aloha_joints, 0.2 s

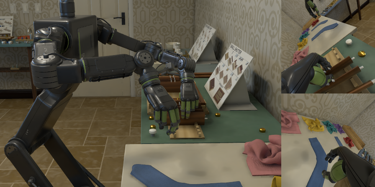R joints 74 64 -75 100 -133 83 -103, 537 -400 155, 0 0 -100, 77 -64 0, 32, tips 15 24 124, 24 70 125, 6 70 125, -10 40 67, -21 39 59. L joints 64 23 -73 74 84 -57 -33, 536 13 47, -1 1 -100, -26 97 1, 14, tips 15 -32 124, 23 -61 125, 6 -61 125, -10 -40 66, -22 -39 59. Torso joints 436. Base. Camera 737 -1396 588, -26 92 -30, 96 27 -2
[1.117, 0.395, -1.274, 1.294, 1.470, -0.997, -0.569, 0.14, 0.015, -0.032, 0.124, 0.023, -0.061, 0.125, 0.006, -0.061, 0.125, -0.010, -0.040, 0.066, -0.022, -0.039, 0.059, 1.300, 1.111, -1.315, 1.743, -2.317, 1.441, -1.799, 0.33, 0.015, 0.024, 0.124, 0.024, 0.070, 0.125, 0.006, 0.070, 0.125, -0.010, 0.040, 0.067, -0.021, 0.039, 0.059, 0.436, 0.000, 0.000, 0.000]

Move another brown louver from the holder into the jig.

[1.117, 0.395, -1.274, 1.294, 1.470, -0.997, -0.569, 0.04, 0.015, -0.037, 0.124, 0.023, -0.056, 0.125, 0.006, -0.057, 0.125, -0.010, -0.040, 0.066, -0.021, -0.039, 0.059, 1.300, 1.111, -1.315, 1.743, -2.317, 1.441, -1.799, 0.33, 0.015, 0.024, 0.124, 0.024, 0.070, 0.125, 0.006, 0.070, 0.125, -0.010, 0.040, 0.067, -0.021, 0.039, 0.059, 0.436, 0.000, 0.000, 0.000]
